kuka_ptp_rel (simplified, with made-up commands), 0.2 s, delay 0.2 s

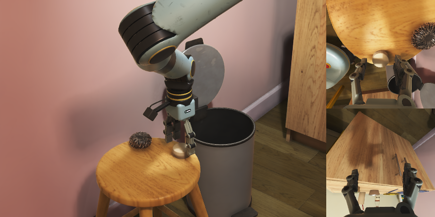R joints 28 -4 120 -4 -108 -2, 548 -226 747, 50 0 -87, 0 100 0, 104. L joints -28 55 96 52 -56 -40, 221 517 452, 0 -1 -100, 72 70 -1, 70. Torso joints 249. Camera -889 306 1234, 84 19 -51, 20 -98 -4

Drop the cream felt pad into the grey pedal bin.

R: PTP_REL {A1 0.00, A2 -0.05, A3 -0.01, A4 -0.05, A5 0.01, A6 -0.04}
L: PTP_REL {A1 -0.06, A2 -0.09, A3 0.02, A4 -0.10, A5 0.04, A6 0.03}
L: GRIP(69.9)
